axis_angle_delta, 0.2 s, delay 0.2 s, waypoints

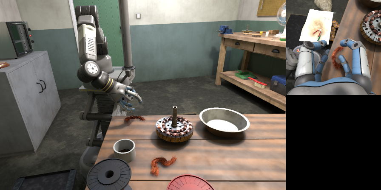R 363 273 73, -34 64 -69, 85 -10 -51, 48, tips 0 -31 123, 31 0 123, 0 31 123, -31 0 123. Camera 1004 438 406, -90 -18 -41, -18 98 -4

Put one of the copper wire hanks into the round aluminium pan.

position: 0.1 0.0 -1.8; rotation: 0.78 -0.50 0.38 0.5; index: 0.0 0.0 0.0; middle: 0.0 0.0 0.0; ring: 0.0 0.0 0.0
